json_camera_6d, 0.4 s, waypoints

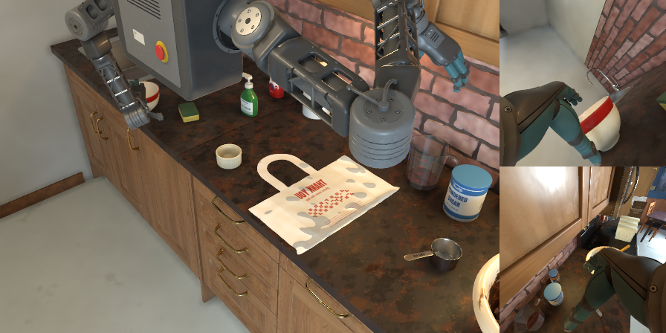R 427 -221 1110, 26 41 87, 74 49 -46, 96, tips 15 -12 123, 21 106 124, 4 106 125, -13 107 122. L -422 -260 1902, -18 9 98, 8 99 -8, 96, tips 15 12 123, 21 -106 124, 4 -106 125, -13 -106 122. Base. Camera 1049, -1 -79 -61
{"right": {"position": [0.427, -0.221, 1.110], "rotation": [0.613, -0.769, 0.180, 0.745, 0.487, -0.456], "gripper": 0.096, "thumb": [0.015, -0.012, 0.123], "index": [0.021, 0.106, 0.124], "middle": [0.004, 0.106, 0.125], "ring": [-0.013, 0.107, 0.122]}, "left": {"position": [-0.422, -0.260, 1.902], "rotation": [0.980, -0.069, 0.189, 0.084, 0.993, -0.076], "gripper": 0.096, "thumb": [0.015, 0.012, 0.123], "index": [0.021, -0.106, 0.124], "middle": [0.004, -0.106, 0.125], "ring": [-0.013, -0.106, 0.122]}, "base": [0.000, 0.000, 0.000]}

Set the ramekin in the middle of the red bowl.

{"right": {"position": [0.427, -0.221, 1.110], "rotation": [0.613, -0.769, 0.181, 0.745, 0.487, -0.456], "gripper": 0.096, "thumb": [0.015, -0.012, 0.123], "index": [0.021, 0.106, 0.124], "middle": [0.004, 0.106, 0.125], "ring": [-0.013, 0.107, 0.122]}, "left": {"position": [-0.421, -0.275, 1.880], "rotation": [0.979, -0.068, 0.190, 0.084, 0.994, -0.076], "gripper": 0.096, "thumb": [0.015, 0.012, 0.124], "index": [0.021, -0.106, 0.125], "middle": [0.005, -0.106, 0.126], "ring": [-0.013, -0.106, 0.122]}, "base": [0.000, 0.001, 0.000]}
